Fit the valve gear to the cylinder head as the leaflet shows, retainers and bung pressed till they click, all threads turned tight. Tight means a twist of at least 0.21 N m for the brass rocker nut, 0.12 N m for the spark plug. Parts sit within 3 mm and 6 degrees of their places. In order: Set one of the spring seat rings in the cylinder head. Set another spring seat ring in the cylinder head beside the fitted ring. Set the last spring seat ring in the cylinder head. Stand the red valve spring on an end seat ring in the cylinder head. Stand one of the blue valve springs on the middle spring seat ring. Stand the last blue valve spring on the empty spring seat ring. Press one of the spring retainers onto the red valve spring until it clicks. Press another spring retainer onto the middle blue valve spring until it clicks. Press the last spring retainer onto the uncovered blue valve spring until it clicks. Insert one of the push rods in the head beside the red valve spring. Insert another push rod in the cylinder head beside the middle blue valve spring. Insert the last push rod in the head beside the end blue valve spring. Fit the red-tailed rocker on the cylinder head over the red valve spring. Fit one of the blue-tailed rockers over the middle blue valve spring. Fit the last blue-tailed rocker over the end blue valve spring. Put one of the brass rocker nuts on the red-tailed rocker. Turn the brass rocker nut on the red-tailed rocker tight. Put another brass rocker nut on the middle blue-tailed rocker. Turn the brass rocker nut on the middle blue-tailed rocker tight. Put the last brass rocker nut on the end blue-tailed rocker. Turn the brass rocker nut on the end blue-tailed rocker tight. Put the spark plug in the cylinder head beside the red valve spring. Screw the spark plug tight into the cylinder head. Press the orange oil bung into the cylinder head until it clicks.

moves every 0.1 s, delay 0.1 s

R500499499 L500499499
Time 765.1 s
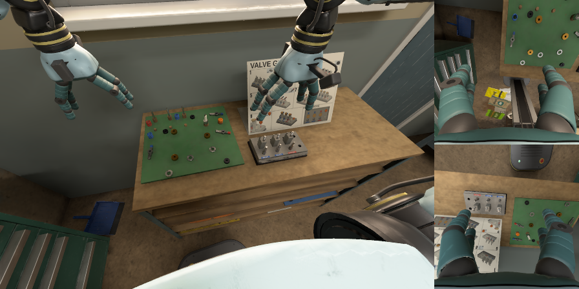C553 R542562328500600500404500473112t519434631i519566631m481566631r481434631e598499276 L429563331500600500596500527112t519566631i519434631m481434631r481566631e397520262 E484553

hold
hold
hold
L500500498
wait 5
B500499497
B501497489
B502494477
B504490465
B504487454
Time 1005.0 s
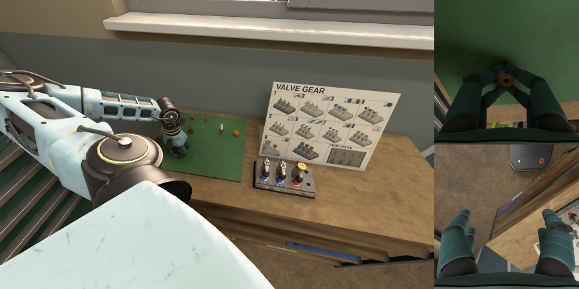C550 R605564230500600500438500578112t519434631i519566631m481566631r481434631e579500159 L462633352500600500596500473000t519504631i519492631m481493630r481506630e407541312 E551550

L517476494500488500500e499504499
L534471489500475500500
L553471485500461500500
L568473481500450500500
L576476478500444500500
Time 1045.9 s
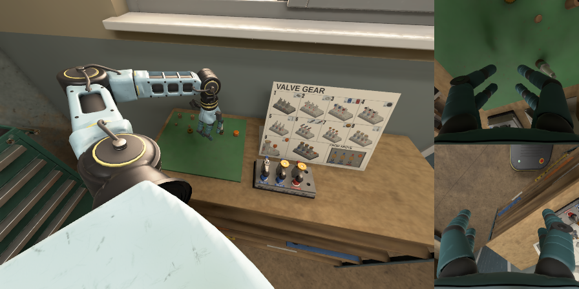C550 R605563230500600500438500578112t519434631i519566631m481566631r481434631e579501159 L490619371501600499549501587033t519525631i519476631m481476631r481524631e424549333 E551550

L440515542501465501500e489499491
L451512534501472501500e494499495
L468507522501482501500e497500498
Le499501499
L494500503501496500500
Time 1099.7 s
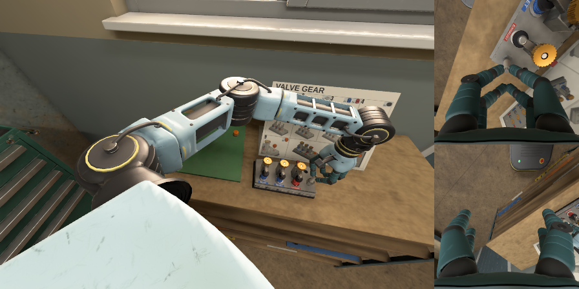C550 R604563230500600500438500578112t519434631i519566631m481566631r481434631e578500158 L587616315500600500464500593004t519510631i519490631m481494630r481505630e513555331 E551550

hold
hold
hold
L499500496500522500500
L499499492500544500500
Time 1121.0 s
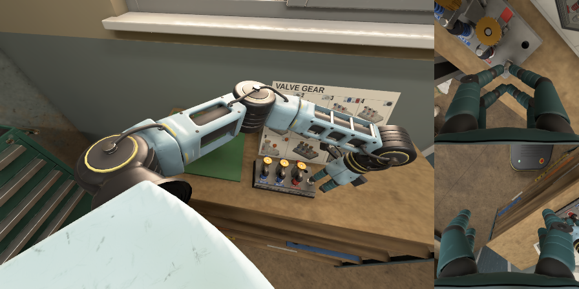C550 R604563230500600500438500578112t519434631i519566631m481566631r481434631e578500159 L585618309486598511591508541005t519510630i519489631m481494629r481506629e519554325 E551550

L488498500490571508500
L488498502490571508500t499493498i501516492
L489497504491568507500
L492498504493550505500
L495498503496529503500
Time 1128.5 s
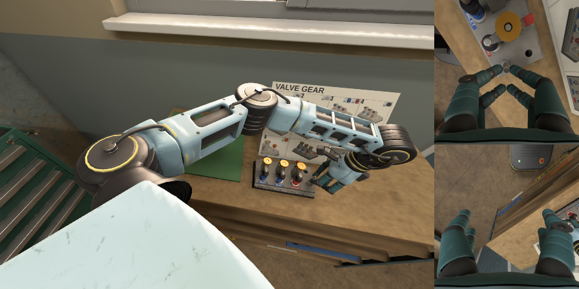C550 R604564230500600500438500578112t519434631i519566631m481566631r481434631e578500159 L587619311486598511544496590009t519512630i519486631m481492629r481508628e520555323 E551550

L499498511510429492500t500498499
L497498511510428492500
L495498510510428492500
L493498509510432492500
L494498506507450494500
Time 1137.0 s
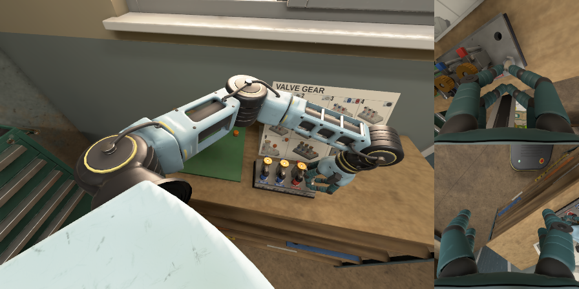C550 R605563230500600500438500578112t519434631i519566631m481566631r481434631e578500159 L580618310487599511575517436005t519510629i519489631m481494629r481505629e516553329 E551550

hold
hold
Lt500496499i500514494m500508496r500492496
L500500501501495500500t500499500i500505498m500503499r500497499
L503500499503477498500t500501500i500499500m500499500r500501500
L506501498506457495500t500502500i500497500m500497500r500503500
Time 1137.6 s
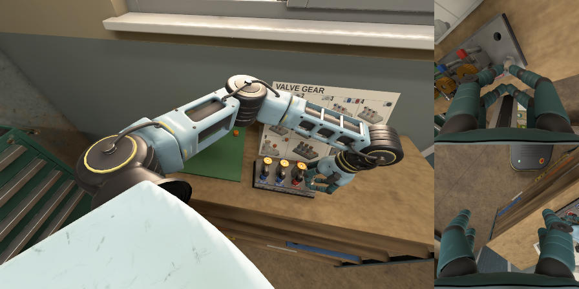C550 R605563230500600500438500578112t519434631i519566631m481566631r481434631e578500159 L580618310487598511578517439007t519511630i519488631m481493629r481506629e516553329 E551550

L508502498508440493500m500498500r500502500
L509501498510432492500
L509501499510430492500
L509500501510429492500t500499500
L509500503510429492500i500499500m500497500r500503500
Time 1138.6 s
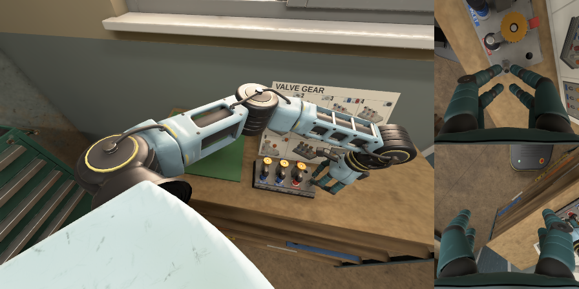C550 R604563230500600500438500578112t519434631i519566631m481566631r481434631e578500159 L587619312486598511535495593012t519513630i519485631m481487630r481513630e521555323 E551550

L499498511510429491500r500502501
L497498511510428491500
L495498511510428492500
L494498510509432492500r500501500
L495498507507450495500
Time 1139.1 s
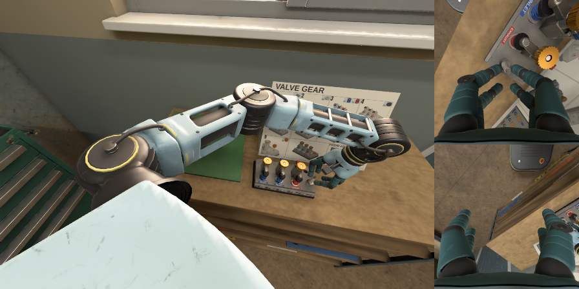C550 R604563230500600500438500578112t519434631i519566631m481566631r481434631e578500159 L587619316486598511442483580013t519515631i519485631m481486631r481514631e519555325 E551550

L496498503504471497500
L497499501
hold
hold
hold
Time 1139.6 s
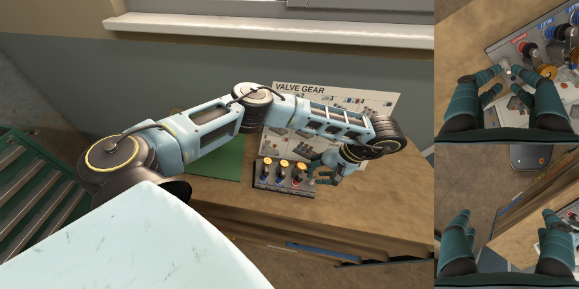C550 R604563230500600500438500578112t519434631i519566631m481566631r481434631e578500159 L586618317486598511424482562013t519515631i519485631m481486631r481515631e519555325 E551550

Lt500495500i500505500m500504500r500495500
L499499500500501500500t500496499i500506498m500504499r500496499
Lt500496500i500505500m500504500r500496500
L499499499500505500500t500497498i500504498m500504498r500497498
L501500496497525502500t500493497i500510496m500509496r500492496
L503501493493548505500t500489495i500515493m500513494r500487494
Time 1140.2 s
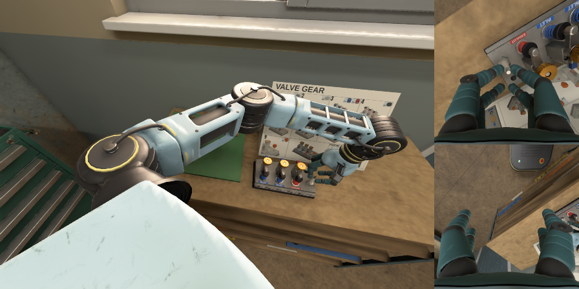C550 R604563230500600500438500578112t519434631i519566631m481566631r481434631e578500158 L586618316486598511429482568007t519512631i519489631m481491630r481509629e519555325 E551550

L504501491491566507500i500515493
L503501489489575508500i500515493m500509496r500490496
L500501487489578509500m500509496
L498500487489579509500
L495500488489580509500
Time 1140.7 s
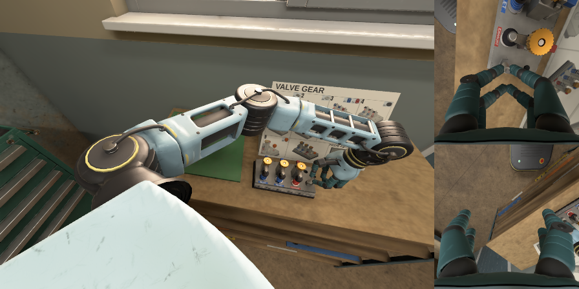C550 R604563230500600500438500578112t519434631i519566631m481566631r481434631e578500158 L587619312486598511517492598005t519511630i519489631m481494628r481506628e520555323 E551550

L493499489489580509500
L490499491489580509500
L489498493490576508500
L491498496492556506500
L494499498
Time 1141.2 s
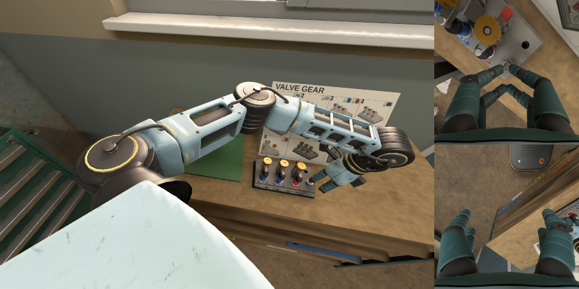C550 R604563230500600500438500578112t519434631i519566631m481566631r481434631e578500159 L584619309487598512593508536005t520510630i519489631m481494629r481506628e519555325 E551550

L497499499498514502500
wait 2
Li500516493
Lt499494498i500513495m500507497r500493497
Lt500498499i500504498m500502499r500498499
L499500500500496499500t500501500i500499500m500499500r500501500
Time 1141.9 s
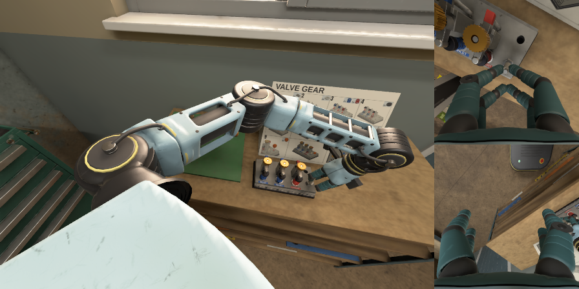C550 R604563230500600500438500578112t519434631i519566631m481566631r481434631e578500159 L584619309486598512596511524005t520510630i519488631m481494629r481506629e519555325 E551550

L501501502500480495500t500503500i500497500m500497500r500503500
L503502503500462491500t500505500i500495500m500495500r500505500
L504502506500448489500t499514500i500488499m500486501r500513501
L505502507499441489500t499511501i500489500m500486502r500514502
L504502508497438489500i500493500m500488502r500512502
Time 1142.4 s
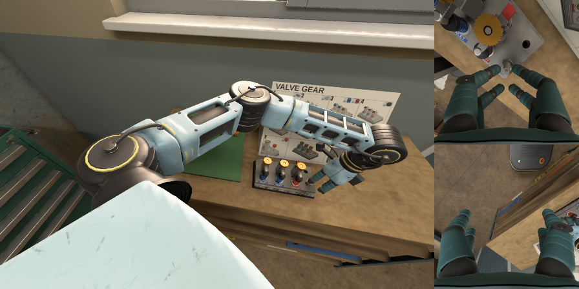C550 R604563230500600500438500578112t519434631i519566631m481566631r481434631e578500159 L585620310491599507580503559022t519519630i519481631m481486629r481514629e517555327 E551550

L503503508496440490500
L501508507497456493500m500496501r500504501
L500512504498474496500
L499515502
L499514500
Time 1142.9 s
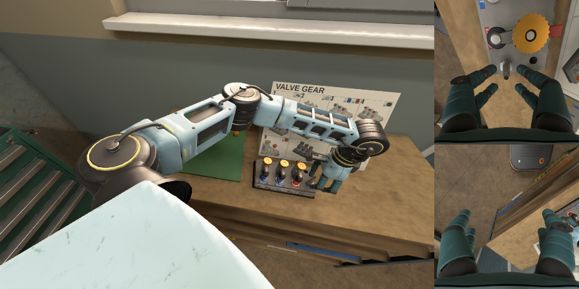C550 R604563230500600500438500578112t519434631i519566631m481566631r481434631e578500158 L587623312499600500529500596031t519524631i519476631m481476631r481523631e513559330 E551550

L499510500
hold
hold
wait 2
Lt500488500i500512500m500512500r500489500
Lt500494499i500509498m500509498r500491498
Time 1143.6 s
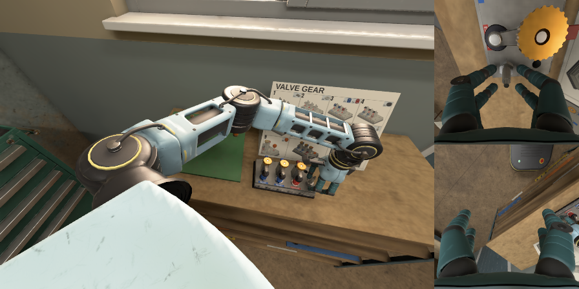C550 R604563230500600500438500578112t519434631i519566631m481566631r481434631e578500159 L587626312500600500528500596031t519523631i519476631m481476631r481523631e513560330 E551550

Lt500496500i500504500m500504500r500496500
Lt500499500i500501500m500505500r500495500
Lt500492498i500511497m500510497r500491497
Lt500483493i500524489m500523489r500478489
Lt500477488i500534480m500531481r500469481
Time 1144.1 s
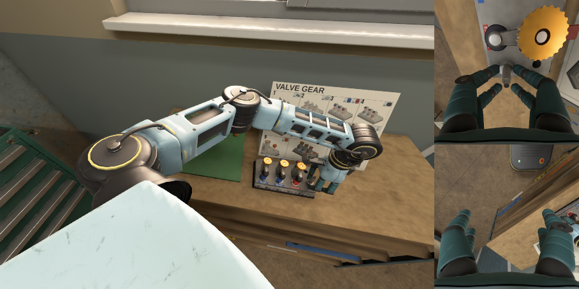C550 R604563230500600500438500578112t519434631i519566631m481566631r481434631e578500159 L587626312500600500528500596016t519516631i519483631m481489630r481512630e513560330 E551550

Lm500524485r500476485
Lt500478489i500534481r500478487
L498499499500501500500
L497499498500508500500
L496499496500521500500
L496499495500532500500
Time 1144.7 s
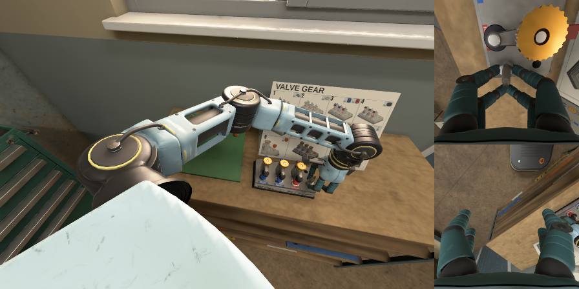C550 R604563230500600500438500578112t519434631i519566631m481566631r481434631e578500158 L587626312500600500532500595014t519514630i519484631m481495627r481505627e513560330 E551550

L495499494500540500500
L494499494500543500500
L493499495500542500500
L494499496500535500500
hold
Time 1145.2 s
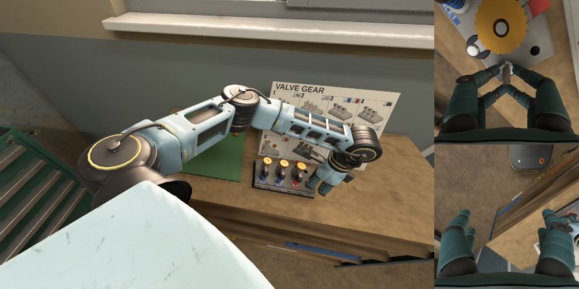C550 R604563230500600500438500578112t519434631i519566631m481566631r481434631e578500158 L586626310500600500575500566014t520515630i519484631m481495627r481505627e512560331 E551550

L496499499500512500500
hold
hold
hold
hold
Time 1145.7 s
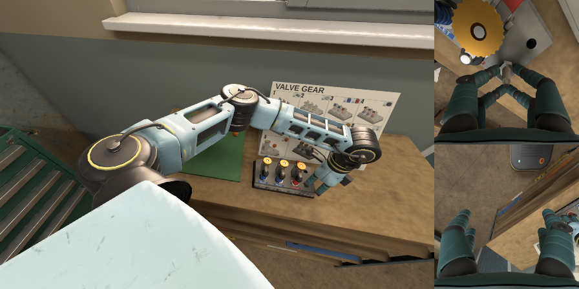C550 R604564230500600500438500578112t519434631i519566631m481566631r481434631e577500158 L585626309500600500583500555014t521515630i519484631m481495627r481505627e512559331 E551550

Lt499488496i501518492m500512494r500489494
Lt500499500i500499500m500499500r500499500
Lt500502500i500498500m500498500r500502500
Lt500504500i500496500m500496500r500504500
Lt499508500i500493500m500490501r500511501
Lt498509500i500492500m500487503r500513503
Lt498505500i500496500m500487503r500513503
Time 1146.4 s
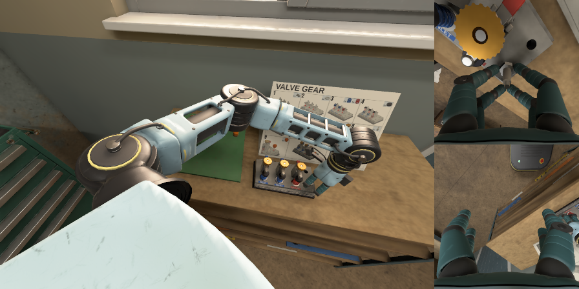C550 R604563230500600500438500578112t519434631i519566631m481566631r481434631e578500158 L585626309500600500584500555023t521520631i519480631m481490628r481509628e512559331 E551550

Lt498501500r500509502
L499494500m500494501r500506501
L499485500
L499476500r500502501
L498471500
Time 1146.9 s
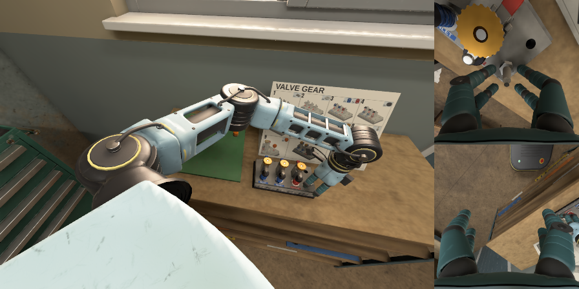C550 R604563230500600500438500578112t519434631i519566631m481566631r481434631e578500159 L585625309500600500584500554032t519524631i519476631m481477631r481523630e512559331 E551550

L498468500e500483502
L499465500
L495461505
L487456514
L474463528
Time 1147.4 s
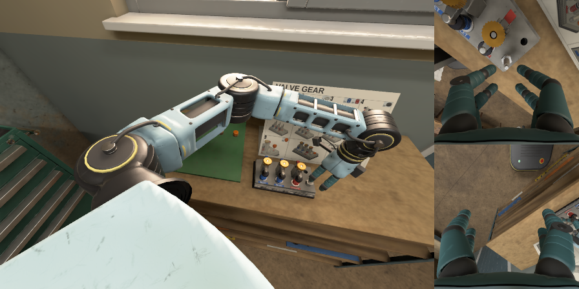C550 R604564230500600500438500578112t519434631i519566631m481566631r481434631e578500159 L585611310500600500584500555032t519524631i519476631m481476631r481524631e511551333 E551550

L460478544
L449495555
L442506561
L438512562
L435515560
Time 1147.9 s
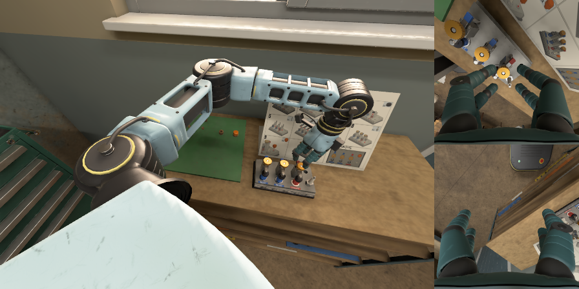C550 R604564230500600500438500578112t519434631i519566631m481566631r481434631e578500158 L571604326500600500584500554032t519524631i519476631m481476631r481524631e496549343 E551550

L432516556
L430516553
L431516553
L434515556
L441518558
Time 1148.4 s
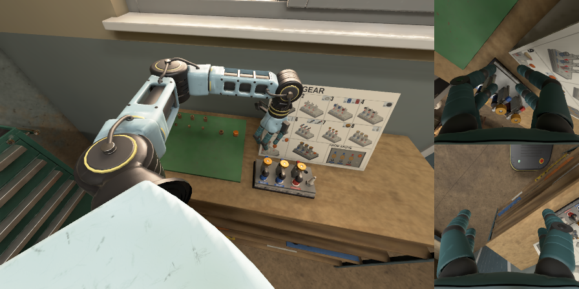C550 R604564230500600500438500578112t519434631i519566631m481566631r481434631e578500158 L543611351500600500584500554032t519524631i519476631m481476631r481524631e464552349 E551550

L448523558
L461527554501499501500
L478529548e499504500
L491523537
L498514522
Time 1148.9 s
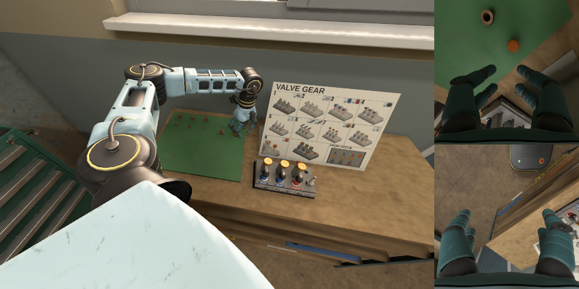C550 R605563230500600500438500578112t519434631i519566631m481566631r481434631e579501158 L527620373500600499584501555032t519524631i519476631m481476631r481524631e456554348 E551550

hold
hold
hold
hold
hold
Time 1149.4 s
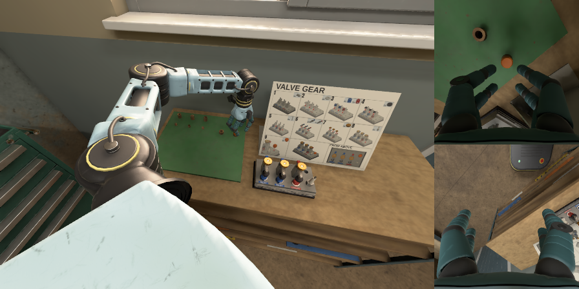C550 R605563230500600500438500578112t519434631i519566631m481566631r481434631e578500158 L527623377499600500583500555032t519524631i519476631m481476631r481524631e457554348 E551550

hold
hold
L501499498
hold
hold
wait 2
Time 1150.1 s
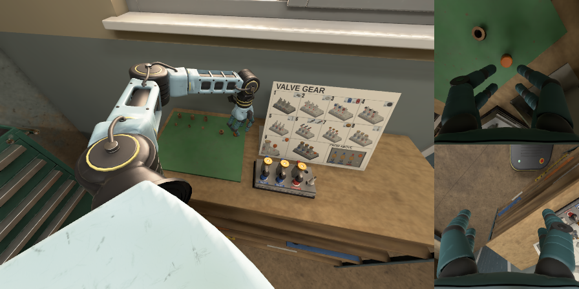C550 R605563230500600500438500578112t519434631i519566631m481566631r481434631e578500158 L527623377499600500583500555032t519524631i519476631m481476631r481524631e457554348 E551550

L499505499
L499511499500500499500
L499518499
L499521500
L499518499
L499513499
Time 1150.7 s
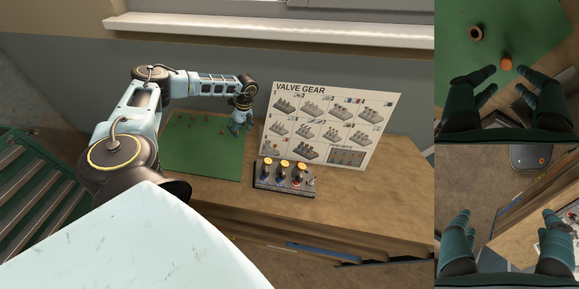C550 R605563230500600500438500578112t519434631i519566631m481566631r481434631e578500158 L527628377500600500583500555032t519524631i519476631m481476631r481524631e458556348 E551550

hold
hold
hold
hold
Lt500495500i500506500m500505500r500494500
Lt500488500i500512500m500511500r500488500
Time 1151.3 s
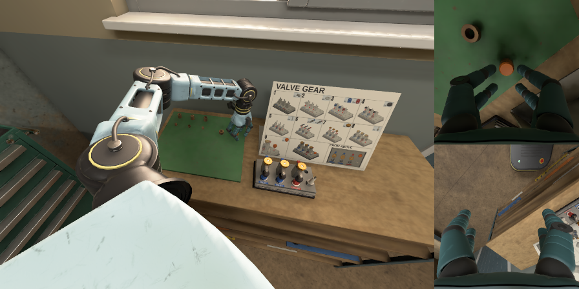C550 R605563230500600500438500578112t519434631i519566631m481566631r481434631e578500158 L527631377500600500583500555031t519523631i519476631m481477631r481523631e458556348 E551550

hold
Lt500497499i500506498m500505499r500494498
Lt500494496i500513494m500510496r500490495
Lt500488494i500522490m500516492r500484491
Lt500486494i500521490m500516492r500484492
